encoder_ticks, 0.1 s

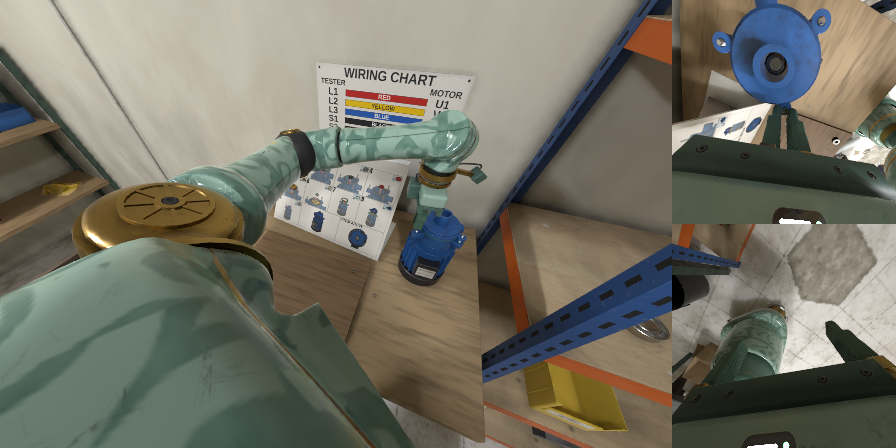R joints -10 43 -19 127 69 -113 81, 258 -288 -13, 0 -1 -100, -12 -99 1, 110. L joints 75 48 -65 100 123 -126 45, 484 263 213, -1 -1 -100, -74 -67 1, 9. Torso joints 362. Base. Head 55 46. Camera 104 66 600, 40 57 -72, 82 -57 0
1931,2536,1831,3490,2831,759,2968,110,2899,2593,1309,3187,3447,609,2561,9,362,0,0,2048,2674,2571

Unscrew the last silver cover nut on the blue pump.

1932,2538,1832,3495,2836,754,2973,110,2940,2606,1254,3198,3442,654,2871,0,360,0,0,2048,2674,2571
